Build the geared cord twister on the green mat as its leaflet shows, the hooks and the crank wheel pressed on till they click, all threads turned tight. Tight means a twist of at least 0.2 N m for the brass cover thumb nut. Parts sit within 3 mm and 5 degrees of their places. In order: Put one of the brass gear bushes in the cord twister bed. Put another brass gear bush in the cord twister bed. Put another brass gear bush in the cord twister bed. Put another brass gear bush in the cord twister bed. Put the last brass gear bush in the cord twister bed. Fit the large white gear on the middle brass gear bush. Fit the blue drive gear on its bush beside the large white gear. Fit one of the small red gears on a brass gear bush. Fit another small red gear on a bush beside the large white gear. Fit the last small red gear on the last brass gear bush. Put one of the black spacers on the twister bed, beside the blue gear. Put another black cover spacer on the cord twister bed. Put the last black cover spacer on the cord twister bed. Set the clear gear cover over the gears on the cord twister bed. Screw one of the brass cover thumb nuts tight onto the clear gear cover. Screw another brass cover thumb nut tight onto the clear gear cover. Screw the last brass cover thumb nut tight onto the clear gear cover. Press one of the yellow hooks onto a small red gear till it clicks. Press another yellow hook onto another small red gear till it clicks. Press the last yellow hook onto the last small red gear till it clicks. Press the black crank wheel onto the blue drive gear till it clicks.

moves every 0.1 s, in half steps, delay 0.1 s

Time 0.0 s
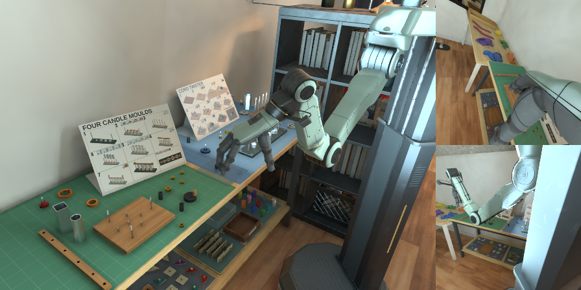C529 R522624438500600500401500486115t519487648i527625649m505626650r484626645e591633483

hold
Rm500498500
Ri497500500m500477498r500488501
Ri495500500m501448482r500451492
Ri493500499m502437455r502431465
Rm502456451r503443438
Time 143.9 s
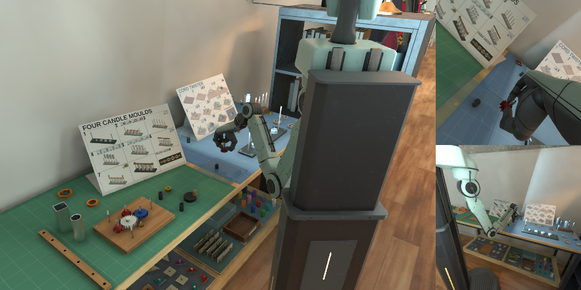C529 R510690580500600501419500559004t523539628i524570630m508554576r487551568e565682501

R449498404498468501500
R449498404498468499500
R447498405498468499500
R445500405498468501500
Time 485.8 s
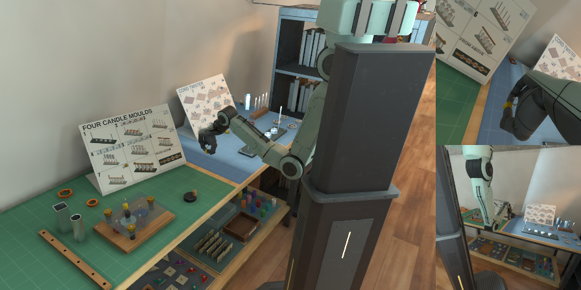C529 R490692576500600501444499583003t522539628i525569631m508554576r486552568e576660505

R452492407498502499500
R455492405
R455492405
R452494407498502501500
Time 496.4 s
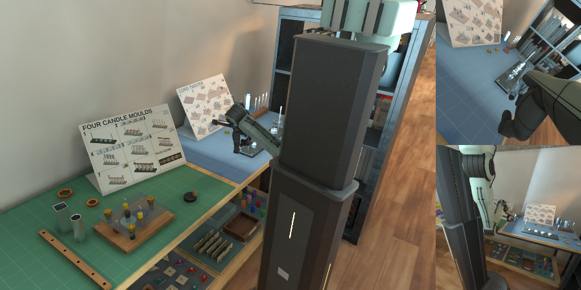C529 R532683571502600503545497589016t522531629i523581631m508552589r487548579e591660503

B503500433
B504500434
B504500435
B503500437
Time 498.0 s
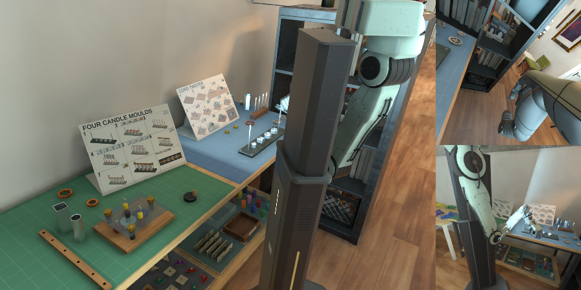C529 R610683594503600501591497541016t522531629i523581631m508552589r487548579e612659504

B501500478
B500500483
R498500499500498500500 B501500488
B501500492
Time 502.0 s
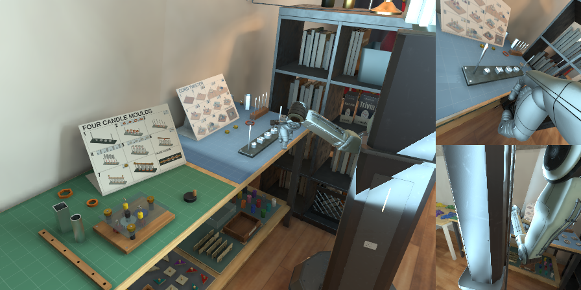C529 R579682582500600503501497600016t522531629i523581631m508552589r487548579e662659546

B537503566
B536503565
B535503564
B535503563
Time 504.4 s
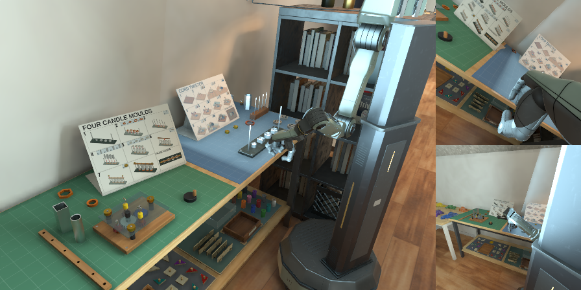C529 R571682552498600502424497565016t522531629i523581631m508552589r487548579e651660594

B501501505
B500501508
B500501522
R501500498 B500501535
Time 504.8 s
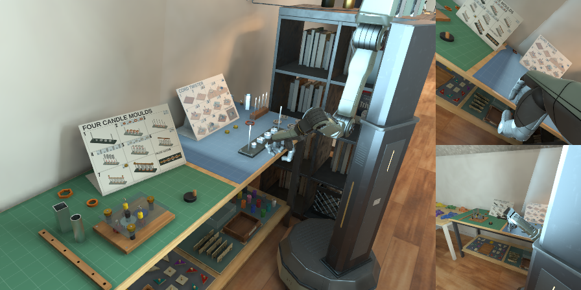C529 R571683552498600502423497563016t522531629i523581631m508552589r487548579e651660594

R501500498 B500501542
B500501539
B499501528
B499501513
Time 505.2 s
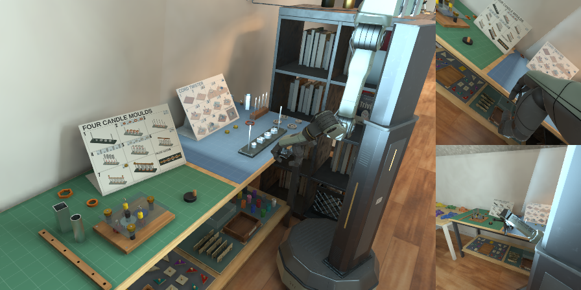C529 R577683540498600502416497554016t522531629i523581631m508552589r487548579e651659591

R499500502
hold
hold
hold
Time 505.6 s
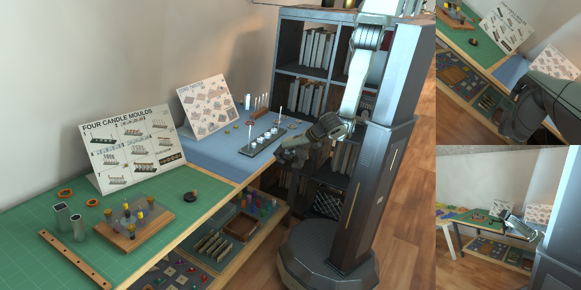C529 R578683537497600502415497552016t522531629i523581631m508552589r487548579e651660590

hold
R498496522500502500500 B500500500
R494490548500506500500
R491484574498510499500
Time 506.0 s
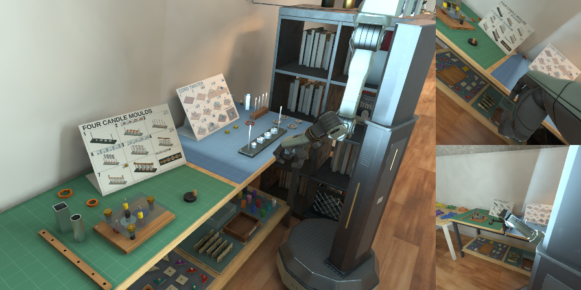C529 R578682539498600502415497553016t522531629i523581631m508552589r487548579e652660592

R489482595498512499500
R489480603500514500500
R488480605501514498500
R486480606501514498500
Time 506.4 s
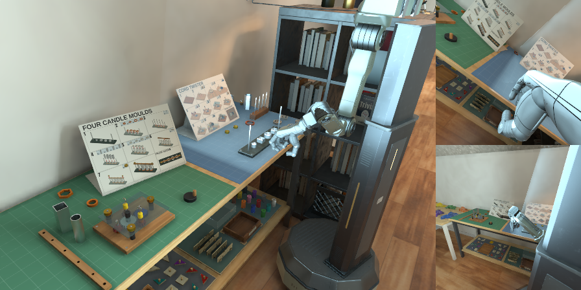C529 R576678559498600501420498560016t522531629i523581631m508552589r487548579e655661600

R486480606502516501500
R487480607502516501500
R487478607500514500500
R486478606500514500500
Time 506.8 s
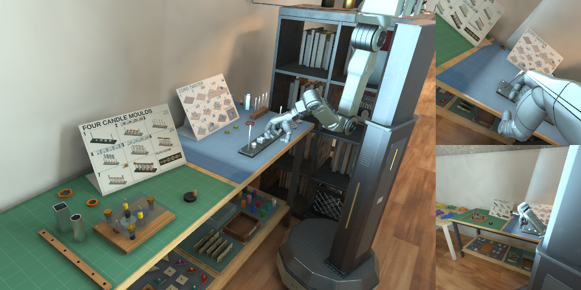C529 R573674583499600500427500568016t522531629i523581631m508552589r487548579e658662607

R486480606502514501500
R486480606502514501500
R487478607502514501500
R487478607502514501500
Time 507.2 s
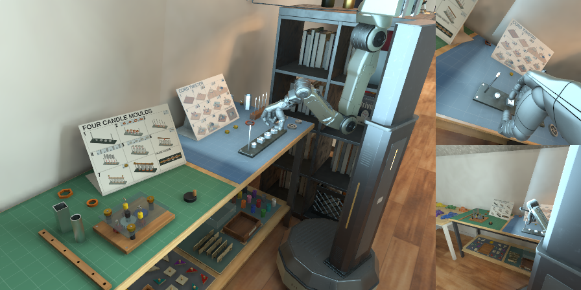C529 R570669606500600498434501576016t522531629i523581631m508552589r487548579e659662609

R486478606502516501500
R484480606502516501500
R486480606502514501500
R486478606502514501500
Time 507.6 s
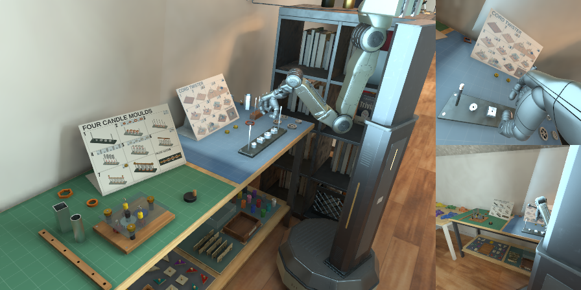C529 R567664630500600498443502582016t522531629i523581631m508552589r487548579e654662611

R486478606502514499500
R485478608501514498500
R485478608500514500500
R485478608502514501500
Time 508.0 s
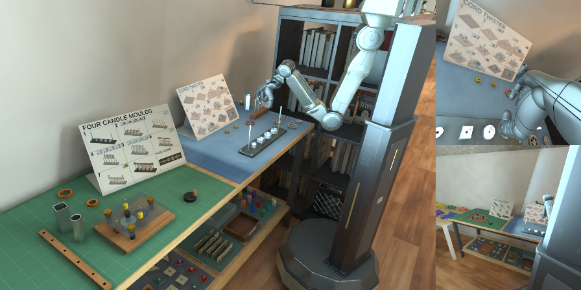C529 R564660654500600497452503588016t522531629i523581631m508552589r487548579e643660617

R486478606502516501500
R486478606502516501500
R485478608502514501500
R485478608500514500500
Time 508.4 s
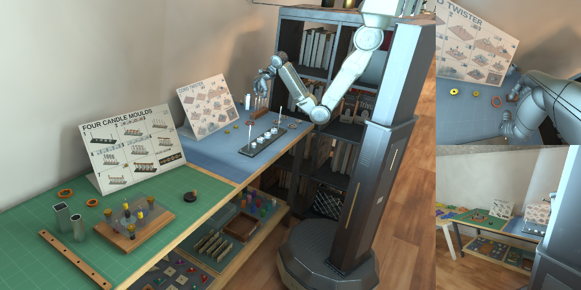C529 R561655677500600496462504593016t522531629i523581631m508552589r487548579e633656627

R485478608500514500500
R485478608501514502500
R486478606501514502500
R486476606500514500500
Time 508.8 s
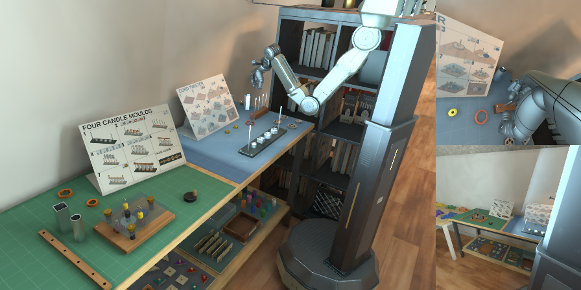C529 R558650701499600495472505596016t522531629i523581631m508552589r487548579e624649640

R485476608502514501500
R485478608502514501500
R486478606501514502500
R486476606501514502500
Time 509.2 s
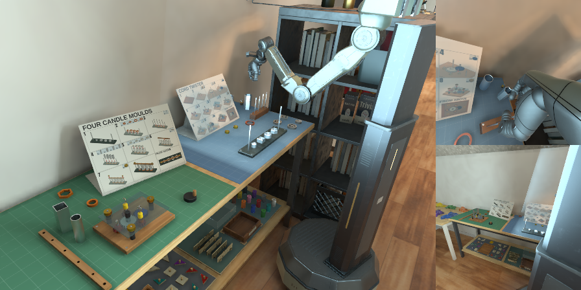C529 R556646725499600494483506598016t522531629i523581631m508552589r487548579e617640654

R485476608502514501500
R485478608502514501500
R486478606501514502500
R486478598501514502500
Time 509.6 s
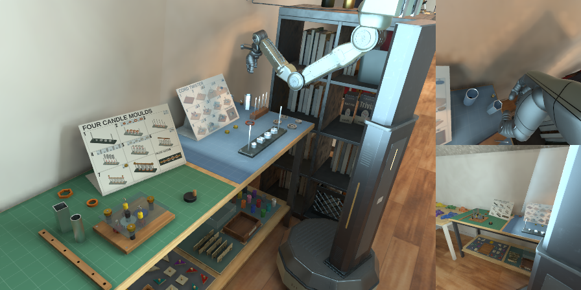C529 R553641749499600493493507600016t522532629i523581631m508552589r487548579e611625669

R487480588501512502500
R490484578501510502500
R489488566501510502500
R489492557504508501500
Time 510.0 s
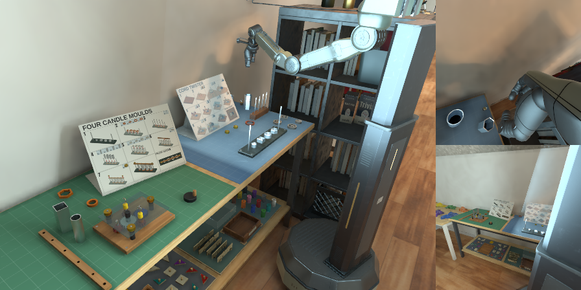C529 R550637769497600492503508600016t522532629i523581631m508552589r487548579e607608681

R491498552504506501500
R493514538
R495524524502502501500
R497518510502502501500
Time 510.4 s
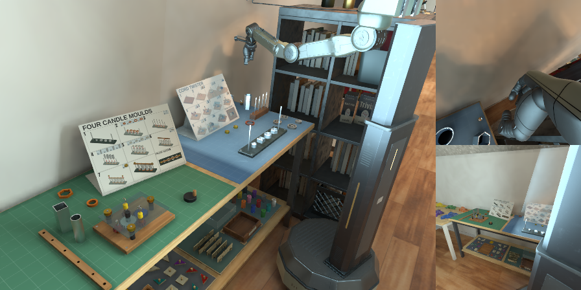C529 R549638780497600493507508599016t522532629i523581631m508552589r487548579e605595687

hold
hold
hold
R498500499
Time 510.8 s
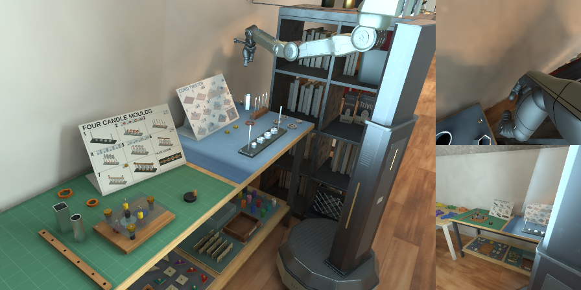C529 R549640781497600493508507599016t522532629i523581631m508552589r487548579e605593688

R498506499e500504500
R500516500e500516500
R500528500e499528502
R500536500e499536502
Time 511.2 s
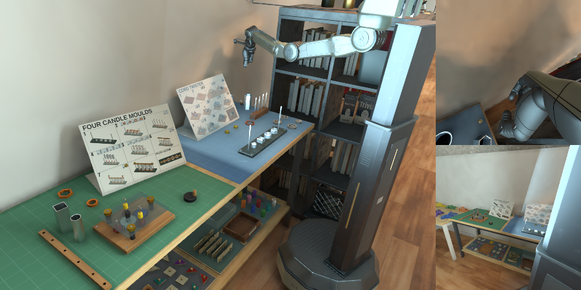C529 R549642781496600494508507599016t522532629i523581631m508552589r487548579e605595687

R500544500e500540500
R500548500e500540500
R500542500e500538500
R500538500e500538500
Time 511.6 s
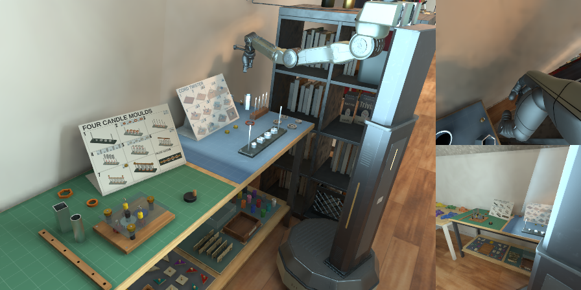C529 R548652781497600493508507599016t522532629i523581631m508552589r487548579e605604687

R500534500e500538500
R500536500e500538500
R500536500e500538500
R500540500e500538500
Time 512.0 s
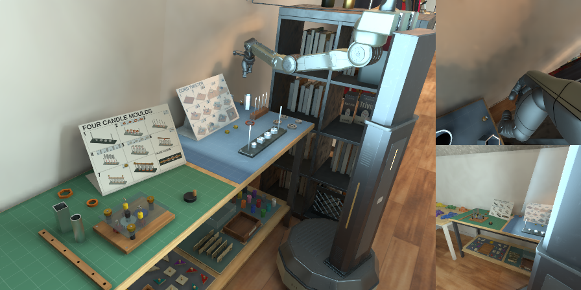C529 R548660781496600494508507599016t522532629i523581631m508552589r487548579e605612687

R500538500e500538500
R500538500e500540500
R500540500e500540500
R500538500e500538500
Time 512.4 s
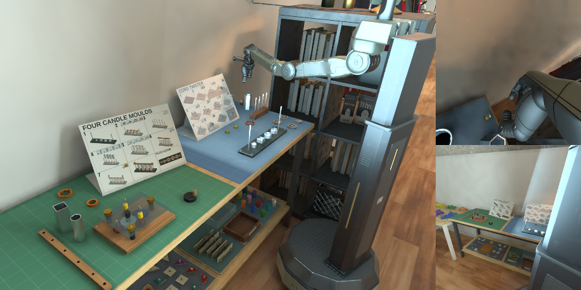C529 R548669781496600494508507599016t522532629i523581631m508552589r487548579e605621687

R500536500e500538500
R500536500e500540500
R500542500e500542500
R500540500e500542500
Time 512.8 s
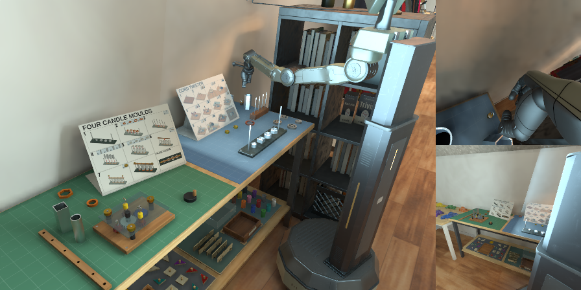C529 R548678781496600494508507599016t522532629i523581631m508552589r487548579e605630687

R500540500e500542500
R500540500e500542500
R501534498e500540500
R500524500e499532502
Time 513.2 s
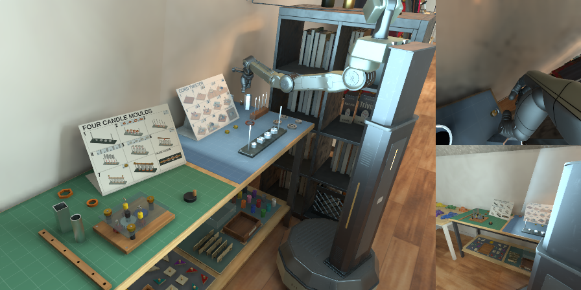C529 R548687781496600494508507599016t522532629i523581631m508552589r487548579e605639687

R500514500
hold
hold
hold
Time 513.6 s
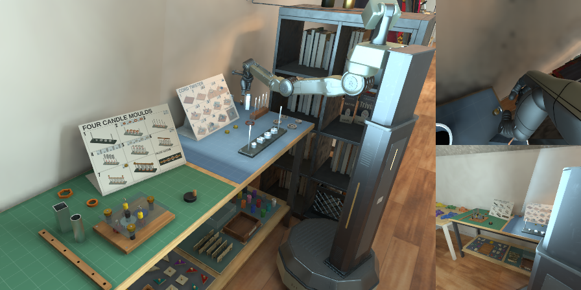C529 R548690781496600494508507599016t522532629i523581631m508552589r487548579e605643688

hold
R498520499502502507500
R496538499504502514500
R498530499
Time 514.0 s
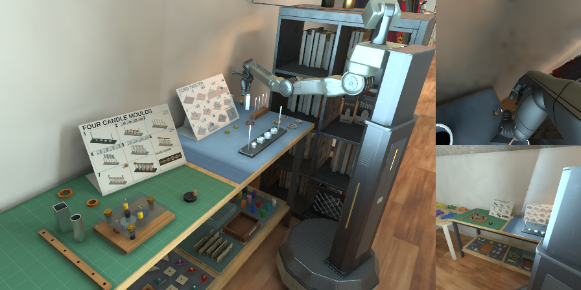C529 R548692781494600494509506599016t522532629i523581631m508552589r487548579e606645687

hold
hold
R501500498
R500504500
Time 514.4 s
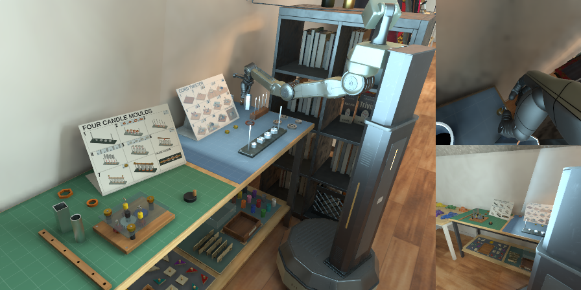C529 R548696781490599496509505599016t522532629i523581631m508552589r487548579e607650686

R500520500
R500536500
R501542498
R501538498
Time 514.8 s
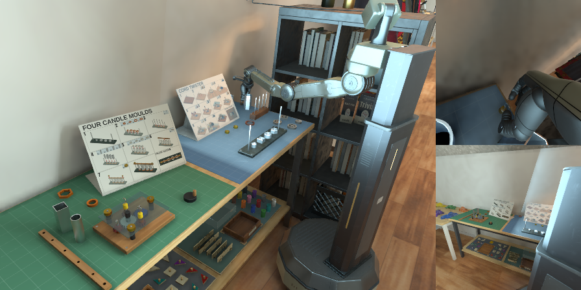C529 R548701781491599495509506599016t522532629i523581631m508552589r487548579e607650686

R500534500
R500526500
R502516501502500501500
R500510500
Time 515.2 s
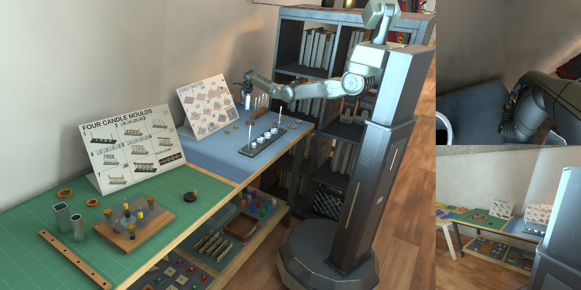C529 R548708781491599495509505599016t522532629i523581631m508552589r487548579e608652685

R500504500
hold
hold
Rt500503500i500496500
Rt500505500i501495500
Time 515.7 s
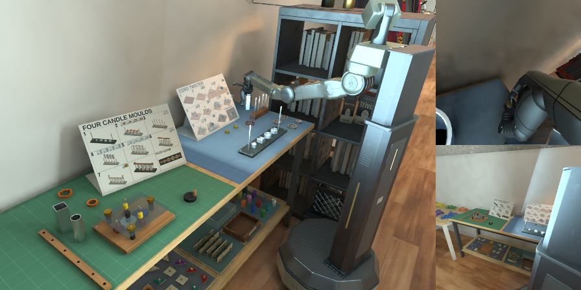C529 R548709781490599496509505600016t522532629i523581631m508552589r487548579e608653685

Ri501495500
Ri501495500
Ri500495500
Rt500502500i500495500
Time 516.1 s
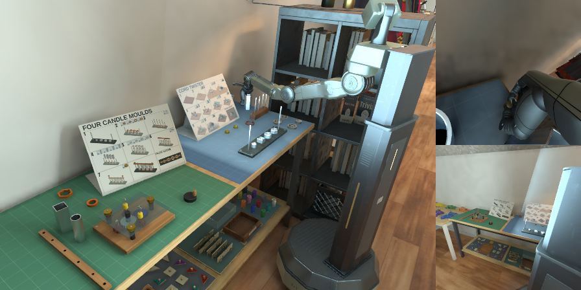C529 R548709781490599496509505600007t522537629i524574631m508552589r487548579e608653685

Rt500503500i500495500
Rt500503500i501495500
Rt501501499i501497498m500500499
Rt501505497i501494496m500500496r500500497
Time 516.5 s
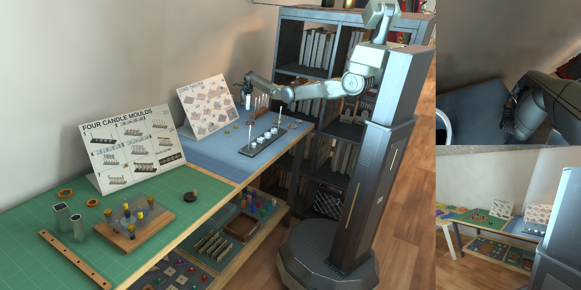C529 R548708781490599496509505600004t522538629i524570632m508552589r487548579e608653685

Rt501509495i501492494r500500496
Ri501493496m500500496
Rt501509497i502491496m500500496r500500497
R500498500m500500496r500500497
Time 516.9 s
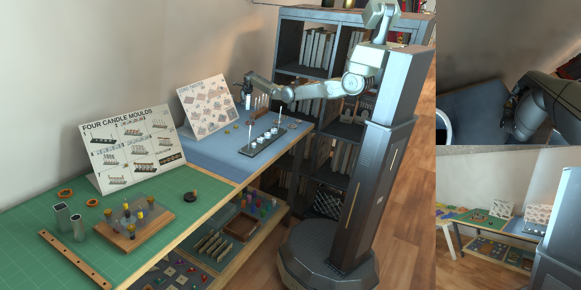C529 R548709781490599496509505600003t522539627i524569630m508552584r487548576e608653685

R500494500m500500496r500500497
R500486500m500500496r500501497
R500474500
R500460500m500501497r500501497
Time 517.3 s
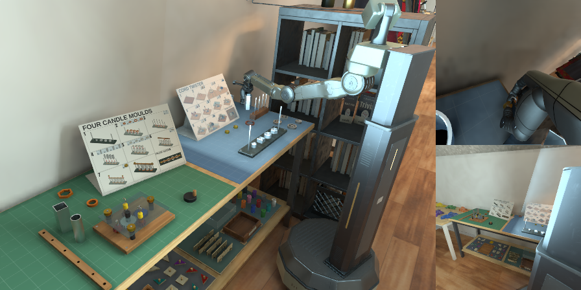C529 R548706781490599496509505600002t522539628i525569630m508553579r487549572e608653685

R503440497
R504420493m500501498r500501497
R508410488
R514408481
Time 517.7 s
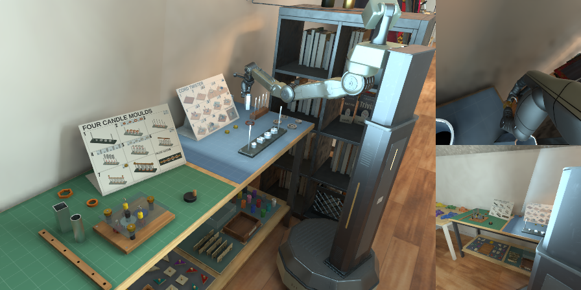C529 R548691780490599497509504600003t522539628i525569630m508554576r487550568e608652685

R521414471r500502499
R528424460
R533434451
R537446446
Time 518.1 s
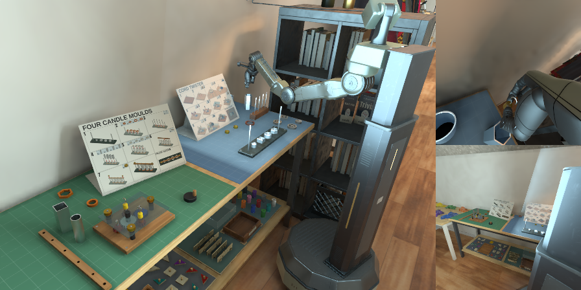C529 R554673773490599497509504600003t522539628i525569630m508554576r487552567e608654684

R535458452
R528472462
R517482476
hold
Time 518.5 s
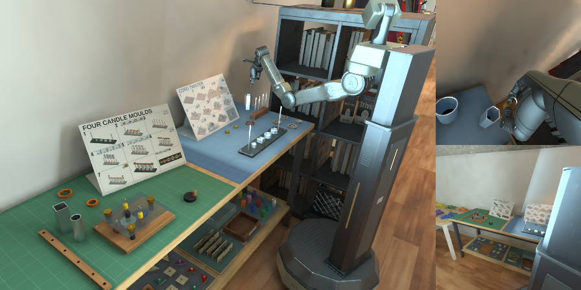C529 R560664763490599497509504600003t522539628i525569630m508554576r487552567e610660682

R501500498
R500500500
hold
R500496500
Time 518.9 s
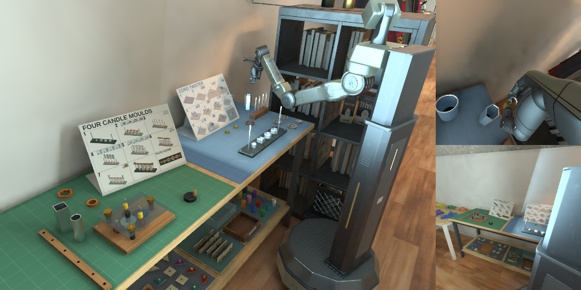C529 R561664763490599496509505600003t522539628i525569630m508554576r487552567e610660682

R500486500e499486502
R500472500e502472501
R500458500e500460500
R501448498e499454504
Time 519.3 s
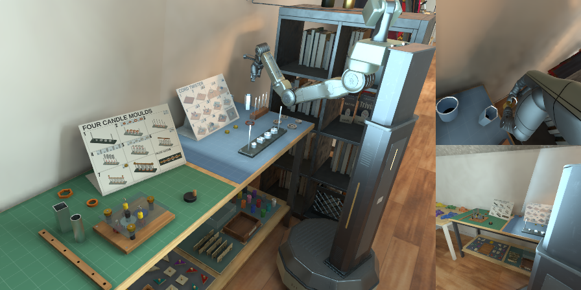C529 R561659763490599496508505600003t522539628i525569630m508554576r487552567e609656682

R500452500e499456502
R500458500e500458500
R500460500e502460501
R500460500e502460501
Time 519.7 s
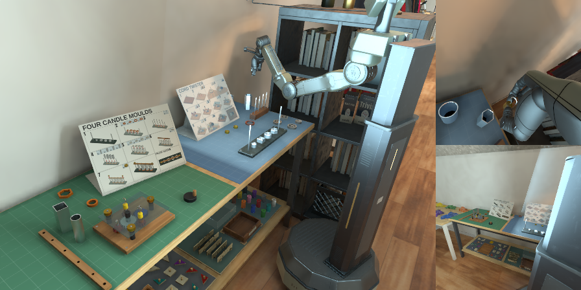C529 R561649763490599496509505600003t522539628i525569630m508554576r487552567e609646682

R500458500e502458501
R500460500e502460501
R500470500e502466499
R500486500e503480497
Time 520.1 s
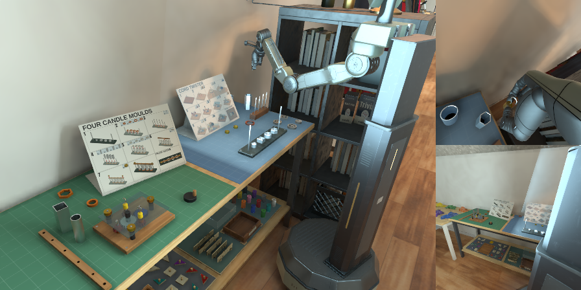C529 R561640763490599496509505600003t522539628i525569630m508554576r487552567e609637682

hold
hold
hold
hold
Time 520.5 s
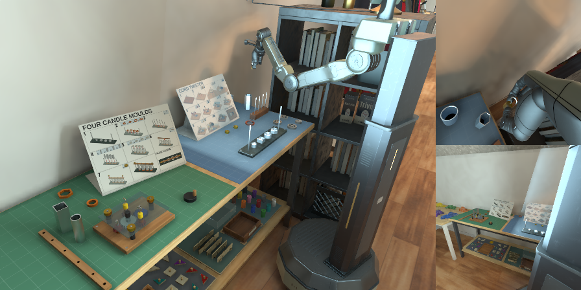C529 R561639763490599496509505600003t522539628i525569630m508554576r487552567e610635682

hold
B498500503
B493500510
B487500518
B481500527
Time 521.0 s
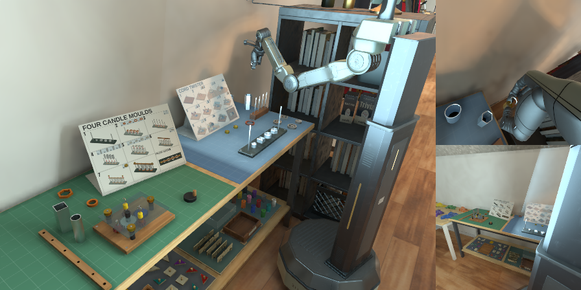C529 R559639759490599496507505600003t522539628i525569630m508554576r487552567e609635680

R500496494 B476499535
B471499543
B466498548
R501498498t502509497 B462498553
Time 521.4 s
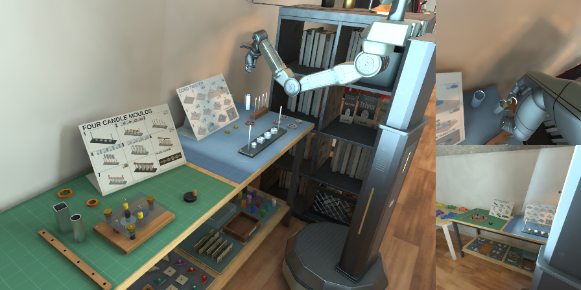C529 R548639735491599495495505600003t522539628i525569630m508554576r487552567e607635664

B460498557
B457498560
R500500500500498500500 B455497563
B454497565
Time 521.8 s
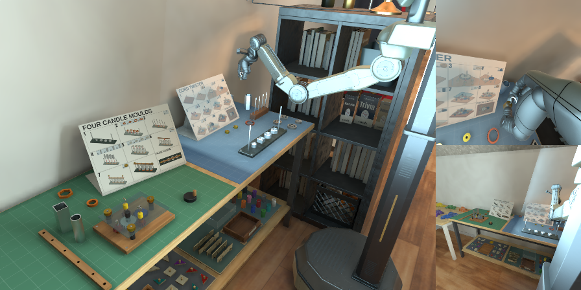C529 R536639695492599493477505597003t523539628i525569631m508554576r487552567e608635637

B455497563
B456497561
B457497559
B460498556
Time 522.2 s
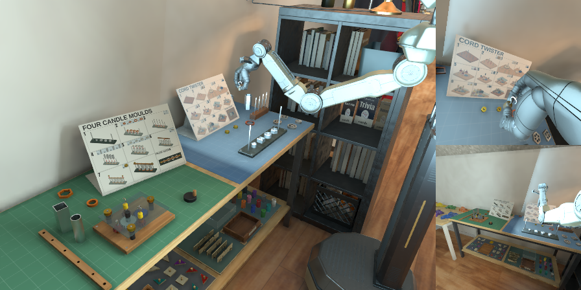C529 R533639649494599492457505590003t523539628i525569631m508554576r487552567e614635607

B463498551
B467498547
R499500502 B471498540
B477499532
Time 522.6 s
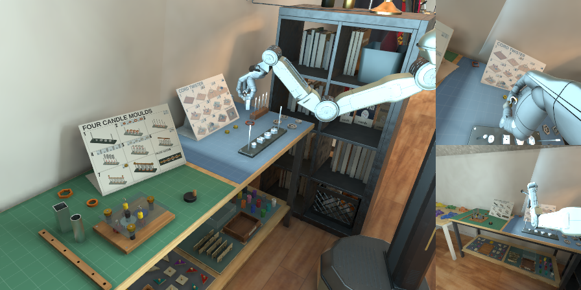C529 R536639614495599491443505582003t523539628i525569631m508554576r487552567e624635584

R499502504 B482499523
R498502506 B488499516
R498502506 B494499509
B500499505
